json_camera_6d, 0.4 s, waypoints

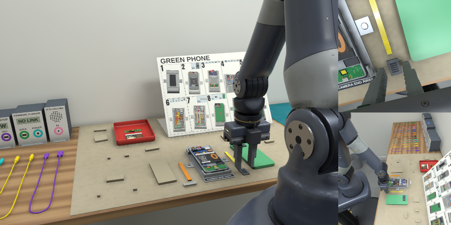R 207 139 773, 3 94 34, 97 -11 23, 28. Base. Camera 427, -3 -94 -34
{"arm": {"position": [0.207, 0.139, 0.773], "rotation": [-0.251, -0.324, 0.912, 0.967, -0.111, 0.227], "gripper": 0.028}, "base": [0.000, 0.000, 0.000]}

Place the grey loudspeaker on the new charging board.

{"arm": {"position": [0.207, 0.153, 0.778], "rotation": [-0.251, -0.324, 0.912, 0.968, -0.112, 0.226], "gripper": 0.028}, "base": [0.000, 0.000, 0.000]}
